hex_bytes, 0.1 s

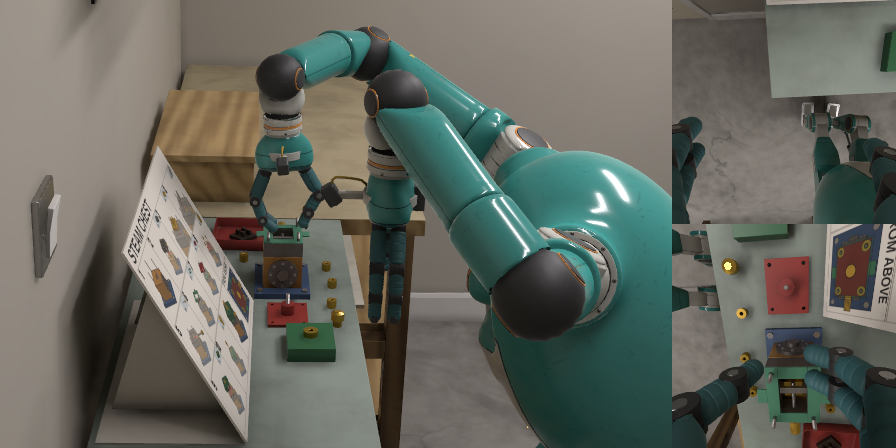R -51 651 1670, 7 100 1, -100 7 -7, 32, tips 0 -25 145, 12 24 146, -12 24 146. L 84 572 1262, 0 100 1, 4 -1 100, 126, tips 0 75 145, 12 -74 147, -12 -74 147. Camera 792, 2 36 93, 100 -4 0

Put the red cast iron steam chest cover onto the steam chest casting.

8AE8008D57D380E801BEA8008008008008008008008008007FF800800800800800000800800800800800800800800800
